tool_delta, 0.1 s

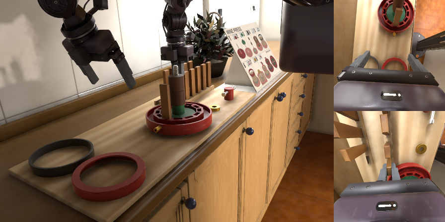R 25 241 970, 0 100 1, 82 0 -57, 11. L -142 144 623, 25 89 38, 83 0 -55, 110. Base. Camera 360, -3 35 94, 100 7 0

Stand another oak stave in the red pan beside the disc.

R500501481500500501495 L500500500500500500500 B500500500
